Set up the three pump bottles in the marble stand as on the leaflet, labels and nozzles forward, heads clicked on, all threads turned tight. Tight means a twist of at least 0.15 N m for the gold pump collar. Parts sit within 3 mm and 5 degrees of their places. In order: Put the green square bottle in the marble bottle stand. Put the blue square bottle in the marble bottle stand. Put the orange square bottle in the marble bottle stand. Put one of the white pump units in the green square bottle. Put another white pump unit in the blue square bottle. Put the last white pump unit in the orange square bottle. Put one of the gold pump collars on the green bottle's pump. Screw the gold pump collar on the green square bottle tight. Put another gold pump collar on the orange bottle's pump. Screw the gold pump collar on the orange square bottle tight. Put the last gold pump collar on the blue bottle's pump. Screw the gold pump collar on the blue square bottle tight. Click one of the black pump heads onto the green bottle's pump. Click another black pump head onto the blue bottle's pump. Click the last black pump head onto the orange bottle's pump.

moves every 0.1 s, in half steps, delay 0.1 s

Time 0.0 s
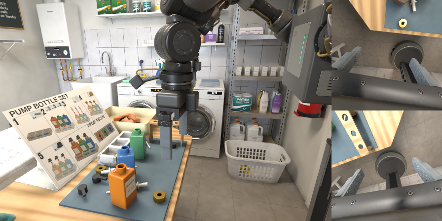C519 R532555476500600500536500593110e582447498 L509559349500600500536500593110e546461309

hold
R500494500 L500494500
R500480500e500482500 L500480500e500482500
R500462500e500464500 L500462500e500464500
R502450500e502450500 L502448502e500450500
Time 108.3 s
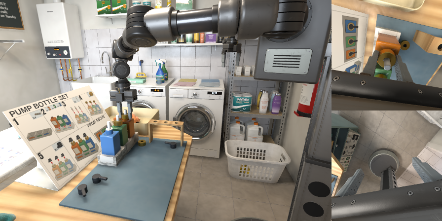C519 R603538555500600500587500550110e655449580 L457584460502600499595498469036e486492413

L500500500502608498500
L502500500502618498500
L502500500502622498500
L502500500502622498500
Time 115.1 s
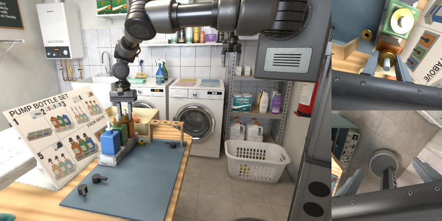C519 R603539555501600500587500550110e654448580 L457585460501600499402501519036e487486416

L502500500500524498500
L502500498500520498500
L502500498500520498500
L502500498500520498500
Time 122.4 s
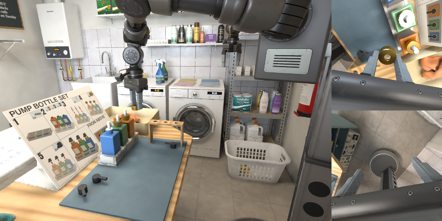C519 R603538555500600500587500550110e655449580 L471569450500600500428500570035e484472397

L459500460500404500500
L461500462500406500500
L461502458500406500500
L461500460500406502500
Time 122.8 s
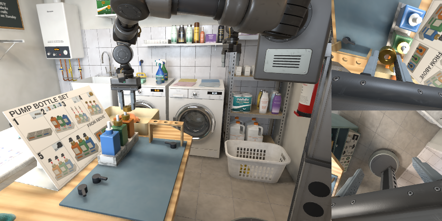C519 R603538555500600500587500550110e655449580 L463568442500600500401500512035e483475389

L459500460500406502500e499510478
L459500460500406500500
L459500458500406500500
L463500459498406500500e500504484
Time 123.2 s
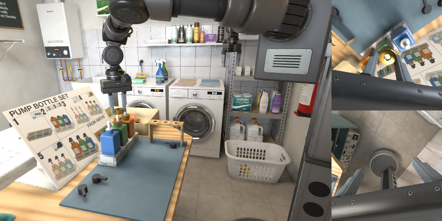C519 R603538555500600500587500550110e655449580 L455568434500600500414500449035e483478384

L463502462498410502500e501496492
L470510470500428502500
L479520479500448502500
L490516488500472500500
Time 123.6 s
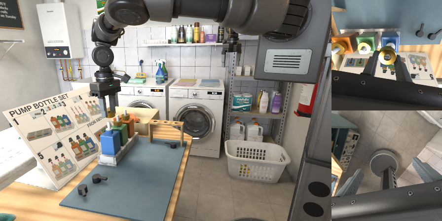C519 R603539555500600500587500550110e655449580 L448569427500600500458500409035e483479382

hold
hold
hold
L502512498499500496500
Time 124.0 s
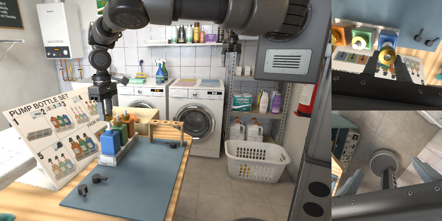C519 R603538555500600500587500550110e655449580 L446571425500600500469500405035e483481381

L502526498497500492500
L502538498
L500536500
L500532500
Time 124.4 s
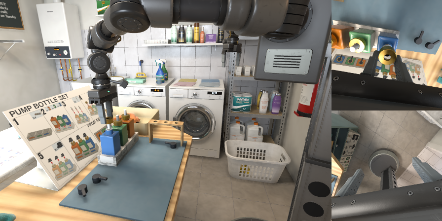C519 R603538555500600500587500550110e655449580 L447575425504600498469500405035e482483384

L500528500
L500524500
L500520500
L500514500
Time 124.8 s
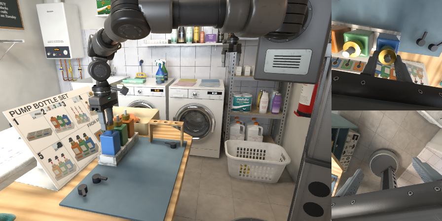C519 R603538555500600500587500550110e655449580 L447581425504600498469500405035e482487385

hold
hold
hold
L498500500500500500500
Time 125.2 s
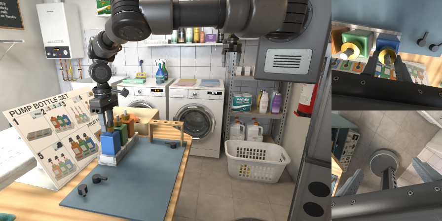C519 R603538555500600500587500550110e655449580 L447582425503600498469499405035e482488386

hold
hold
hold
L500502500502530498500
L502504500504562499500
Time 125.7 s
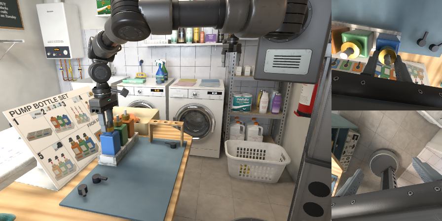C519 R603539555500600500587500550110e655449580 L446582425503600498469499405035e482488386

L502504500504590499500
L502504500504604499500
L500504498505612497500e501494504
L500506498505614497500
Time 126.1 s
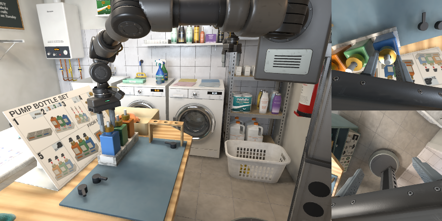C519 R603538555500600500587500550110e655449580 L447582425503600498425501434035e482485386

L500506498505612497500e500504500
L500506498505612497500e498508498
L500506498505614497500
L501508496505610497500
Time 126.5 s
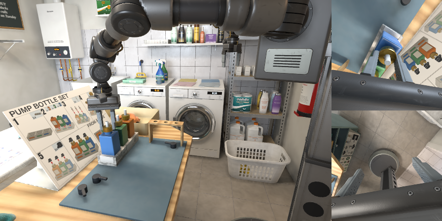C519 R603539555500600500587500550110e655449580 L447582425503600498400503505035e482485387

L501508496502600498500
L499508496502584498510
L498508498500552498500
hold
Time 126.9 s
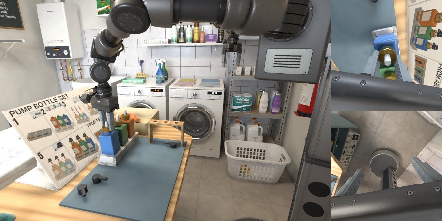C519 R603539555500600500587500550110e655449580 L447582425503600499426503567035e482482388

hold
L500500498500494500500
L502498500500468500500
L502498500498436502500
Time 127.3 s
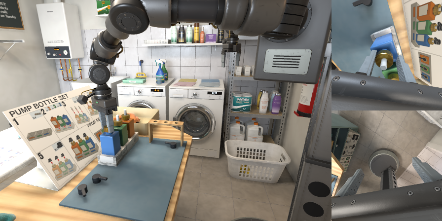C519 R603538555501600500586500550110e655449580 L446583425504600498431504573045e483482388

L500500500496406501500
L498502498496388501500
L498500500496380501500
L500500500496378501500
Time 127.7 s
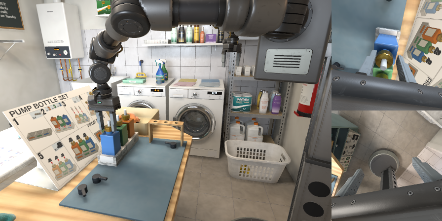C519 R603538555500600500587500550110e655449580 L447583425504600498403504524045e482486387

L500500500496380501500
L502500500494378501500
L500500500494378501500e500514500
L500500500494376503500e500504500
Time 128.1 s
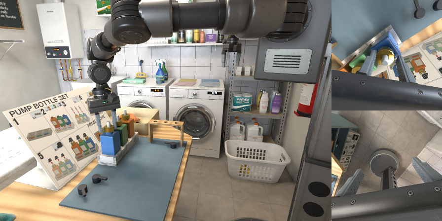C519 R603538555500600500587500550110e655449580 L447583425504600499417503444045e482490385

L500500500495380503500e501498496
L502498500496378501500
L500500500496378501500e502502500
L500500498496378501500e498498500
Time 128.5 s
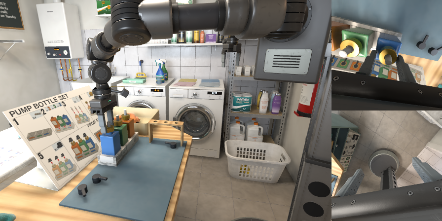C519 R603538555500600500587500550110e655449580 L447583425504600499486499401045e482491385

L500500500496378501500e498494500
L500500500496378501500e500494500
L500500500494378501500
L500498500494380501500e501498504
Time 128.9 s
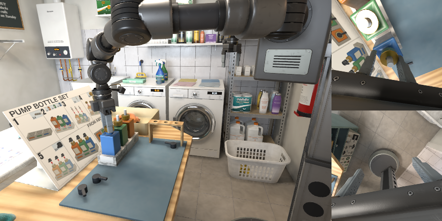C519 R603539555501600500587500550110e655449579 L447583425504600499565497424045e482491385

L502500500496378501500
L500500500496378501500e498500500
L500502500496376501500e502500498
L500500500494378501500e499496506
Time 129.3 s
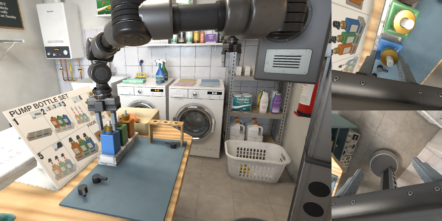C519 R603538555500600500587500550110e655449580 L447583425504600499600496496045e482491385

L502500500494378501500e499500504
L500498500496378501500e500500498
L500500500495378503500e498500498
L500500500496380501500e502500498
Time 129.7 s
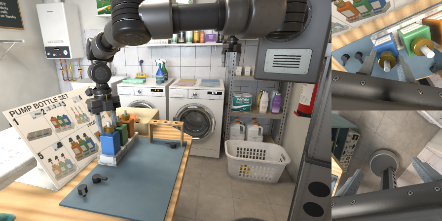C519 R603539555500600500587500550110e655449580 L447583425504600498569498572045e482491385

L500500500496392501500
L500500500498412502481
L500500498498444502500
hold
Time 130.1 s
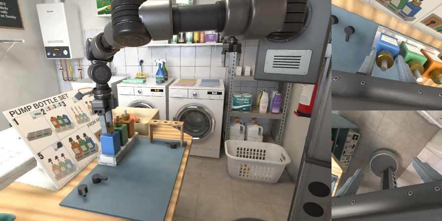C519 R603538555500600500587500550110e655449579 L447583425504600498503501600045e482492385

hold
hold
L502500500
L502500500500506498500
L500500500500532498500
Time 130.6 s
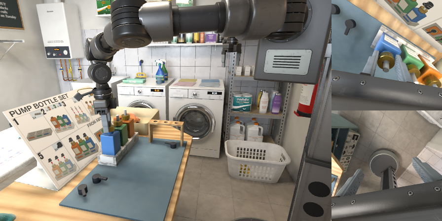C519 R603538555500600500587500550110e655449579 L447583425503600498493502600036e482493384

L500500500502564498500
L502500500504594499500e499478504
L502500500504612499500
L500500500504620499500
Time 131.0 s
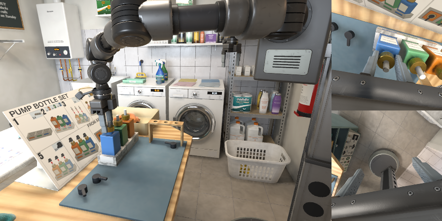C519 R603538555500600500587500550110e655449580 L447583425504600499530500595036e482491385

L500500498504622499500
L500500498504622499500
L500500498504622499500
L500502500504622499500
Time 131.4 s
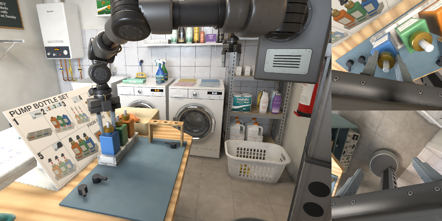C519 R603539555500600500587500550110e655449580 L447583425504600499591497542036e482487386

L498502500504622499500e499498504
L498502498504622499500
L498504498504622499500e498502498
L498504500504622499500e498506498
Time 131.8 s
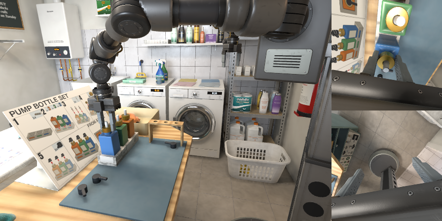C519 R603539555500600500587500550110e655449580 L447583425504600498592496460036e482485387

L498504500504620499500
L498504500506622499500e502502500
L498504500506624499500e502504498
L496504501504622499500
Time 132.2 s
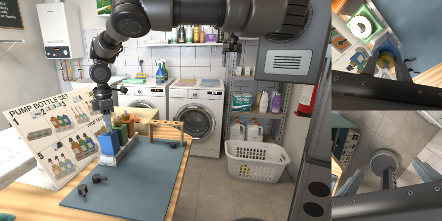C519 R603538555500600500586500550110e655449579 L447583425504600498532497405036e482485387

L498504502504622499500e500502502
L497504504504622499500e500506502
L497504504504622499500
L497504504504622499500e499502504
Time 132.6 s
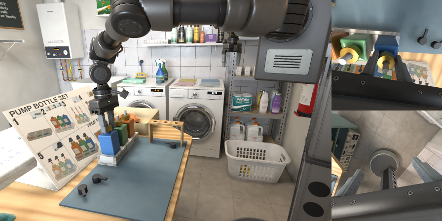C519 R603538554500600500586500550110e655449580 L447583424504600498451500413036e482485386

L497504504504622499500
L497504504505622497500e499508504
L499504504506622497500
L499504504506622497500e500506500
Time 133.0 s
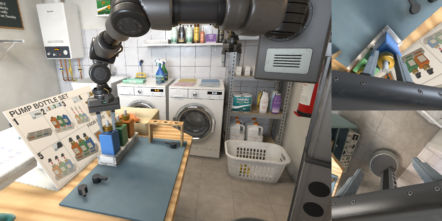C519 R603539555500600500587500550110e654449580 L447583424504600498402503478036e482485387

L502504502506620499500
L502504502504608499500
L502504502504590499500
L500502502502554498500
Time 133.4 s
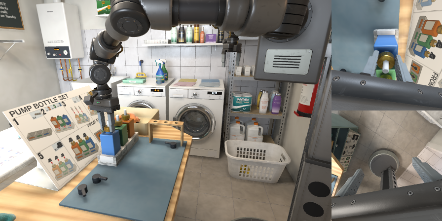C519 R603538555500600500587500550110e655449580 L447583425503600498417503555036e482484387

hold
L500502502500504498500
hold
hold
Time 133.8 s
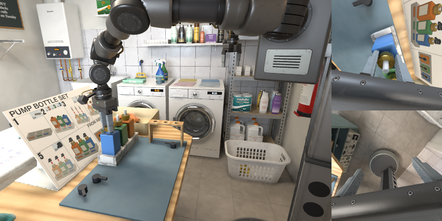C519 R603538555500600500587500550110e655449580 L447584425504600498432504573036e482483388

hold
L500502500500500500510
L500502500500500500509
hold
hold
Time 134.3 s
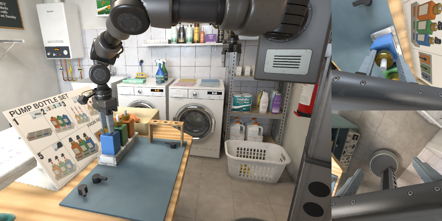C519 R603538555500600500587500550110e655449580 L447584425504600498432504574046e483483388

L500500500500482500500
L500500500498450500500
L500500500498418502500
L500500500496396501500
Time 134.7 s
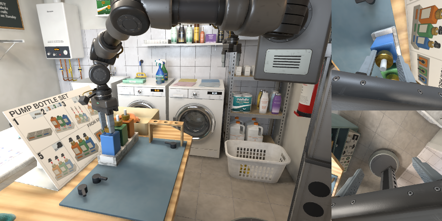C519 R603538555500600500587500550110e655449580 L447584425504600498423504563045e482484388

L500500500496384501500
L500500498496380501500
L500500500495378503500
L500500500494378501500
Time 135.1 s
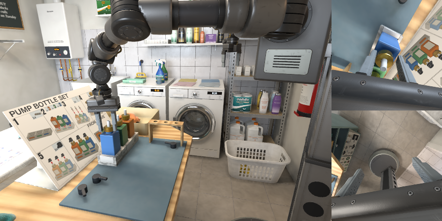C519 R603538555500600500587500550110e655449580 L447584425504600499400504493045e482488386

L500500500494380501500
L500500500496380501500e503504496
L502500500495378503500
L500498500495376503500e500494498
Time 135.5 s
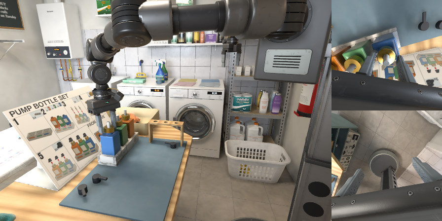C519 R603538555500600500587500550110e655449580 L447584425504600498438501422045e482492385

L502500500496378501500
L500498500496378501500e498496502
L500502500494378501500e501498506
L498500500494378501500e501496506
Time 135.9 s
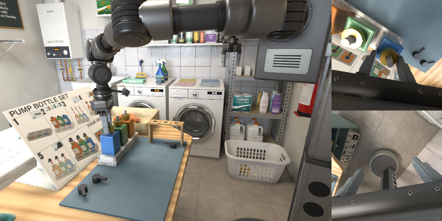C519 R603539555500600500587500550110e655449580 L447584425504600499517498402045e482492384

L500500500496378501500e498498502
L502500500496380501500
L502498500496378501500e498498500
L500500498496378501500
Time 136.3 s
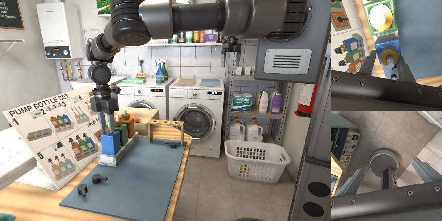C519 R603538555500600500586500550110e655449580 L447584425504600498585496447045e482491385

L498498500496378501500e502496498
L500502500496378501500e500496500
L500500502494378501500
L502500500494378501500e502502502
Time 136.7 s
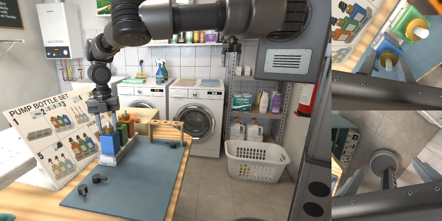C519 R603538555500600500587500550110e655449580 L446584425504600499596497528045e482491385

L502500500496376501500e500498498
L500498500495378503500e503494496
L500500500496386501500
L500500500496400501500
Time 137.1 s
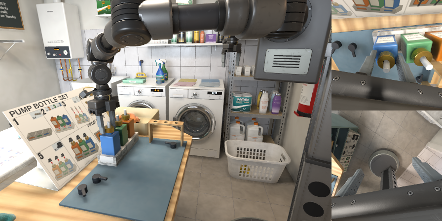C519 R603538555500600500587500550110e655449580 L447584425504600498544500590045e482491385

L500500498498428500481e498508498
L500500498498462500500
L500500498500488500500
hold
